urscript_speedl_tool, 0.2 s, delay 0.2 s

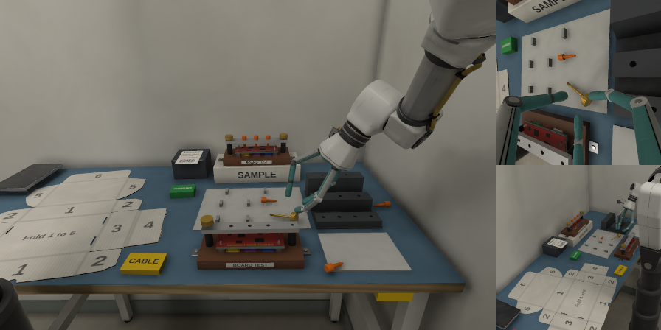R 111 371 601, -48 85 21, 70 52 -49, 41, tips 0 -27 199, 23 13 199, -24 14 199. Base. Camera 435, -2 41 91, 100 4 0

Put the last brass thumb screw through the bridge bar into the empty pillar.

speedl(in_tool([0.002, 0.017, 0.074, -0.01, 0.00, 0.00]), a=5)
rq_move(195)
set_thumb([0.000, 0.000, 0.000])
set_index([0.000, 0.000, 0.000])
set_middle([0.000, 0.000, 0.000])
set_base([0.000, 0.000, 0.00])
